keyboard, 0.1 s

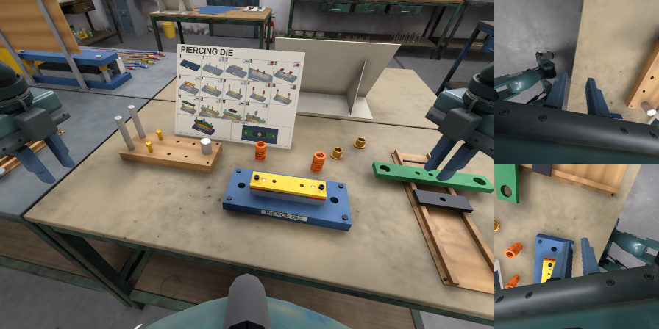R 331 268 276, 1 100 -1, 26 -1 -97, 15. L -331 270 279, -1 100 -1, 27 1 96, 30. Base. Head 0 43. Camera 481, 0 68 73, 100 0 0

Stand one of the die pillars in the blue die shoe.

B 0 0 -2.6
